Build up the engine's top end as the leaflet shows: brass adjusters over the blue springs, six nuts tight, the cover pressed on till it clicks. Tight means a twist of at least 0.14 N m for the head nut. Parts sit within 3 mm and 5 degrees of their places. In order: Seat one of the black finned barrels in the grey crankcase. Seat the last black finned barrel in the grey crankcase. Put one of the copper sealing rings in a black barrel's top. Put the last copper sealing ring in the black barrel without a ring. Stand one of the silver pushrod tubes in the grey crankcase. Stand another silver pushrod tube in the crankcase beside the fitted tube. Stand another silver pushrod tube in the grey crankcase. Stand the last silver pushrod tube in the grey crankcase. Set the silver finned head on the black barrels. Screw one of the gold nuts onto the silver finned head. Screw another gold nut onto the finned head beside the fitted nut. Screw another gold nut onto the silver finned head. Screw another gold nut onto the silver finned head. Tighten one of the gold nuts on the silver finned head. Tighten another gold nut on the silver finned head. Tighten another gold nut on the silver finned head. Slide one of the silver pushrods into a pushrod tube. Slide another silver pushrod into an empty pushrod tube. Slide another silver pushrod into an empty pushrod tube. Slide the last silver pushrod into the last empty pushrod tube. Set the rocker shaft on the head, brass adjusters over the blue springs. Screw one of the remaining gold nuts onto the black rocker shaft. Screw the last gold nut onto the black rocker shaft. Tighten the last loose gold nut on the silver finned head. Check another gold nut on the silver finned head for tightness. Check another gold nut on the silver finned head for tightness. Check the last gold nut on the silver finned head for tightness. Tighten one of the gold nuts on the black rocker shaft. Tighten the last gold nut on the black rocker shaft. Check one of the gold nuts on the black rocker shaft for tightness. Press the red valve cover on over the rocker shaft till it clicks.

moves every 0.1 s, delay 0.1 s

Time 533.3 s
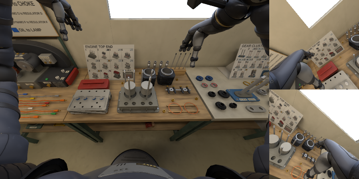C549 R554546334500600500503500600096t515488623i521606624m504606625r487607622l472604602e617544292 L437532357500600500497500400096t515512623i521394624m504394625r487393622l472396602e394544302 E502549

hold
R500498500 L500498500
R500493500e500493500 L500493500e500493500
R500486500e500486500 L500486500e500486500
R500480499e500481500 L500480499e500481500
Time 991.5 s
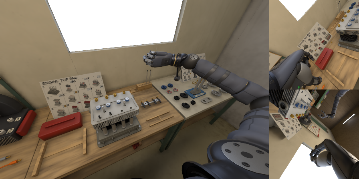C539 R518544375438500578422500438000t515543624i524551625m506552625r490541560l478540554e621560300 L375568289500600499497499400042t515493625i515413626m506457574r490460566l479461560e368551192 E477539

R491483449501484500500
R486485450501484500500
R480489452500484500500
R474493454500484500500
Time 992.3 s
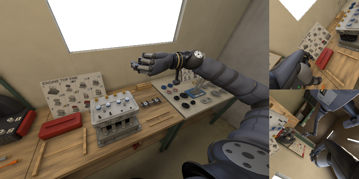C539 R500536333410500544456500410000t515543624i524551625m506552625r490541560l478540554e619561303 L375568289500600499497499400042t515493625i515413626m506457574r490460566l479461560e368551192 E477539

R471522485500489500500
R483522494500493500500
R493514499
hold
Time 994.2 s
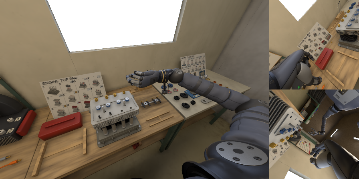C539 R497560351417500555445500417006t515536624i524558625m506557626r490540566l478540558e616570304 L375568289500600499497499400042t515493625i515413626m506457574r490460566l479461560e368551192 E477539

R518524541500516500500
R517524542500515500500t500497500i500502500m500502500
R516524542500515500500
R517524542500515500500t500498500i500503500m500502500
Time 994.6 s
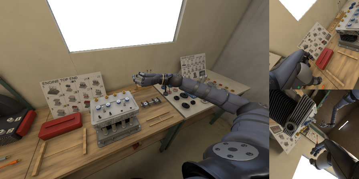C539 R505570370431499573427500431012t515533624i524560625m506560625r490540566l478539559e617573303 L375568289500600499497499400042t515493625i515413626m506457574r490460566l479461560e368551192 E477539

R517523542500515500500i500502500
R517523542500516500500t500498500i500502500m500503500
R517524541500516500500m500502500
R517524542499515499500t500498500i500502500m500502500
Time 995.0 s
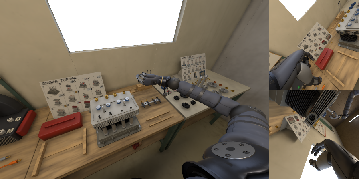C539 R513580389449499586414500449016t515531624i524563625m506563625r490540566l478539559e614579304 L375568289500600499497499400042t515493625i515413626m506457574r490460566l479461560e368551192 E477539

R517524542499515499500
R516524542500515500500t500498500i500502500m500502500
R516524542500515500500i500502500
R517523543500516500500t501497500i500502500m500502500
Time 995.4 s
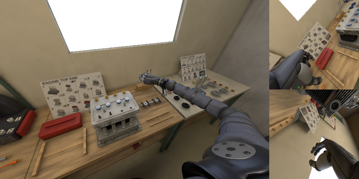C539 R521591407470500595405500470020t514529624i524565625m506565625r490540566l478539559e608586307 L375568289500600499497499400042t515493625i515413626m506457574r490460566l479461560e368551192 E477539

R517523543500516500500i500502500
R515523542500515500500t500498500m500502500
R513519538500512500500t500499500i500501500
R510514534500509500500
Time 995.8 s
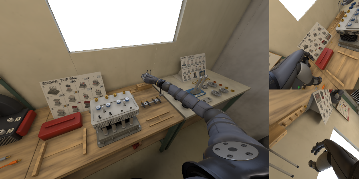C539 R529601426492500600400500492026t515526624i524567625m506567625r490540566l478539559e597595312 L375568288500600499497499400042t515493625i515413626m506457574r490460566l479461560e368551192 E477539

R506506528500506500500
R501502521
R500500511
hold
